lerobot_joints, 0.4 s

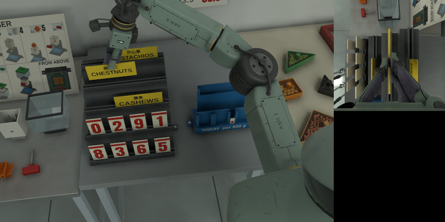R joints 3 109 -77 58 -71 92 -27, 775 371 237, 2 36 -93, 100 -4 1, 4. Torso joints 594. Base. Camera -4 275 945, 62 -4 -78, -14 -99 -5
{"j1.pos": 3.3, "j2.pos": 108.6, "j3.pos": -76.7, "j4.pos": 58.1, "j5.pos": -70.9, "j6.pos": 91.8, "j7.pos": -27.0, "grip.pos": 3, "t1.pos": 593.5, "forward.pos": 0.0, "left.pos": 0.0, "turn_left.pos": 0.0}

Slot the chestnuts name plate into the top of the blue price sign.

{"j1.pos": 18.5, "j2.pos": 109.5, "j3.pos": -70.8, "j4.pos": 71.9, "j5.pos": -66.7, "j6.pos": 94.4, "j7.pos": -25.7, "grip.pos": 0, "t1.pos": 593.5, "forward.pos": 0.0, "left.pos": 0.0, "turn_left.pos": 0.0}
